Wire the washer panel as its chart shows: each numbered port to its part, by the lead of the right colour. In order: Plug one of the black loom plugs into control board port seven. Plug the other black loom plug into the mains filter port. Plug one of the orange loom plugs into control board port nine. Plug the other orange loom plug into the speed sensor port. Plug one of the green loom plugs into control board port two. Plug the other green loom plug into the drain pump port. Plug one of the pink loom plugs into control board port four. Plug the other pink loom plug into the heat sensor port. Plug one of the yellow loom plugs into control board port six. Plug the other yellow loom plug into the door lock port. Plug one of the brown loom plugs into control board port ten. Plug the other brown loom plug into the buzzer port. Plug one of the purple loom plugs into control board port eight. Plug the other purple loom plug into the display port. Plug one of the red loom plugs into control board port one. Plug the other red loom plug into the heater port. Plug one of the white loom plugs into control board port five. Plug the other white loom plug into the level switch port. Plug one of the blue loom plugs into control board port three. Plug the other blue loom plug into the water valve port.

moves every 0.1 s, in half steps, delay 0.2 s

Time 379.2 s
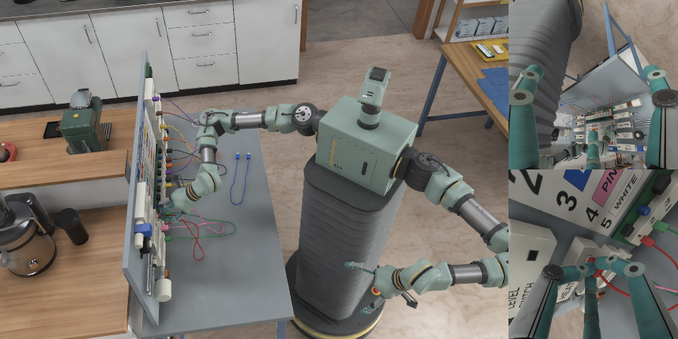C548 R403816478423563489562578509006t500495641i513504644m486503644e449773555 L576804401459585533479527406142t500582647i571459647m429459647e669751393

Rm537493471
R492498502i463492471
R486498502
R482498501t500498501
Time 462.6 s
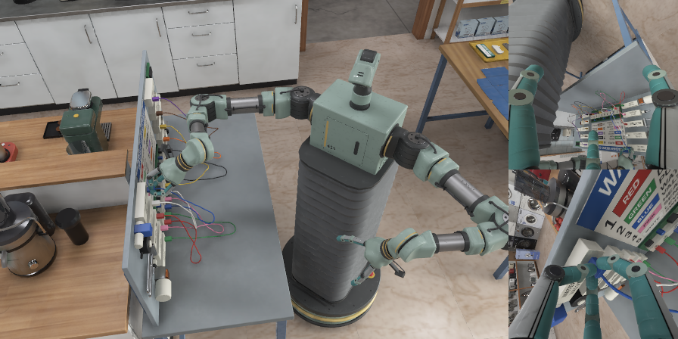C548 R402777478423563487562578510006t500497641i514506644m487505644e441754554 L572804425459585533479527406142t500582647i571459647m429459647e665751416

hold
R504498505m531487477
hold
Ri469488478
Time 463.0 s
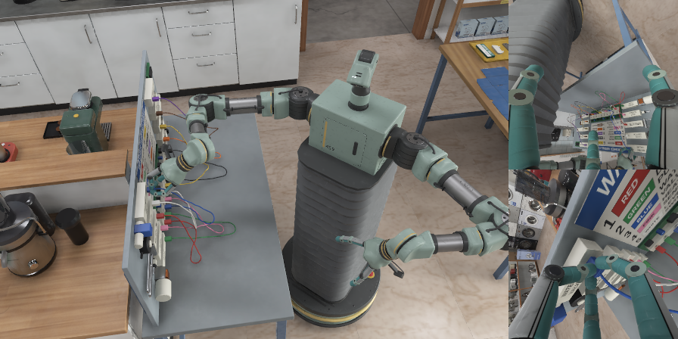C548 R402777478423562487561578509005t500497641i514504644m487503644e441754555 L571804425459585533479527406142t500582647i571459647m429459647e665751417

Rt500503497i479492487m522492486
Rt500489500i507504499m493504499
Rt500490499
Rt500490498i507505499m493505499
Rt500498500i507505500m493506498
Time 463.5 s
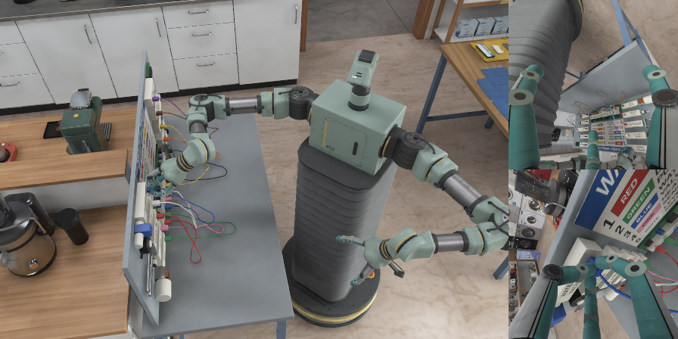C548 R402778478423562487561578509011t500492640i516504643m484504644e441754555 L572804425459585533479527406142t500582647i571459647m429459647e666751417

Rt500499504i501503502m497504502
Rt500499506i498502503m501503503
Rt500498506m504500503
Rt500498503m504500502
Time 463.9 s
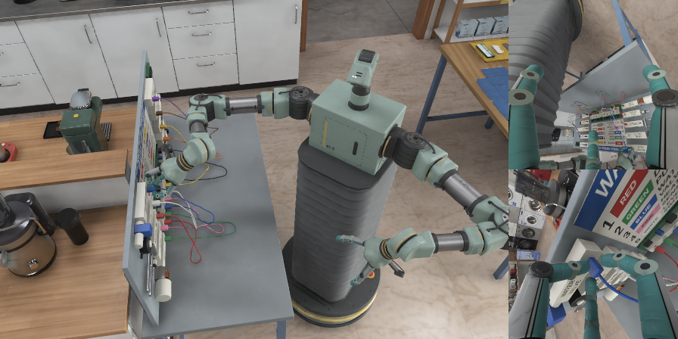C548 R402777478423562487561578509026t500486642i522509644m477510644e441754555 L572804425459585533479527406142t500582647i571459647m429459647e666751417

Ri498500501
Rt500499501
hold
hold
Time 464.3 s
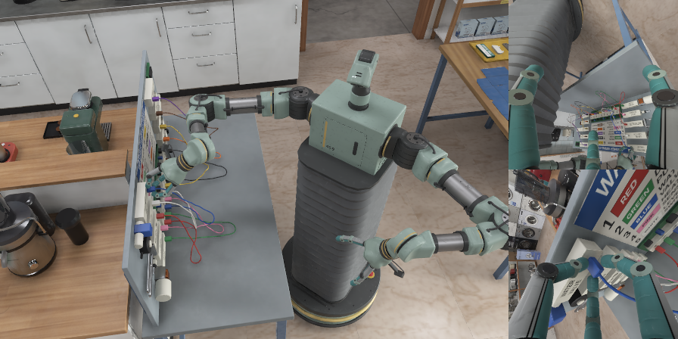C548 R402777478423562487561578509023t500484646i518510647m481510646e441754555 L572804425459585533479527406142t500582647i571459647m429459647e666751417

Rt500498501
hold
Rt500497501
Rt500496500
R501498504
Rt500495501
hold
Rt500498502
Rt500499503
Rt500500503
R503498503t500490500i505503500m495503500
R510498505t500479498i512508500m488507500
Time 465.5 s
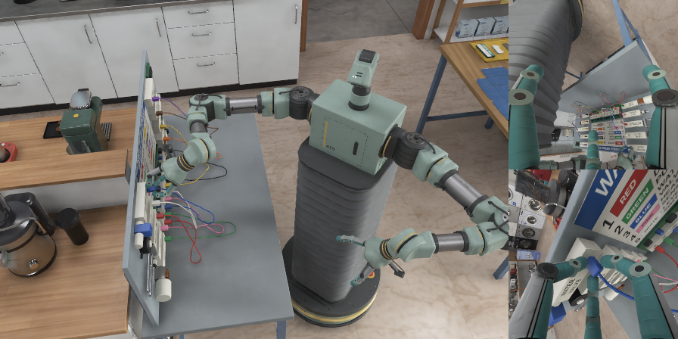C548 R403777478423562487561579509024t500483648i518510647m481510646e441754555 L572804425459585533479527406142t500582647i571459647m429459647e666751417

R525494507t500469497i519512500m482511500
R540486509t500461496i523514500m478514500
R562476511t500475499i521512500m479512500
R581464513501500498500t500489501m486508500
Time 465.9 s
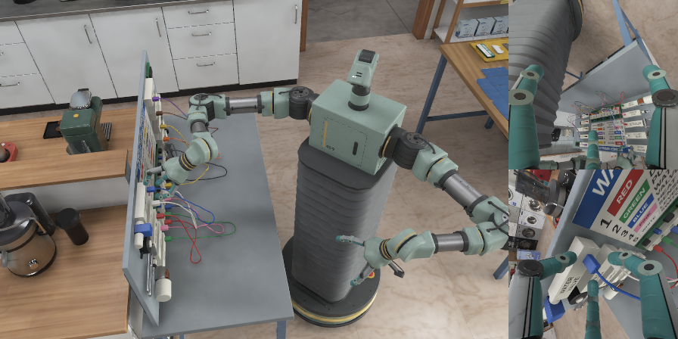C548 R406777479423562487561578509069t500453645i535520647m466520647e441753555 L571804425459585533479527406142t500582647i571459647m429459647e666751417

R598458514t500500503
R608460513501500496500t500503502
R613468514500500494500
R615480515502500493500e521396473
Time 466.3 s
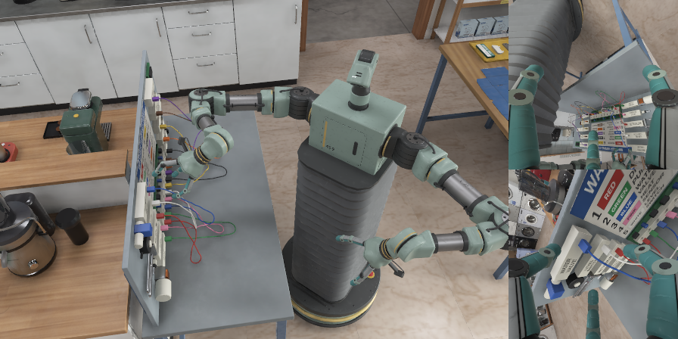C548 R422771481423563487562578510096t500443647i548528647m452527647e442745554 L572804425459585533479527406142t500582647i571459647m429459647e666751417

R614490518504500493500
R614498518504502493500
R608502518503502491500
R594504515
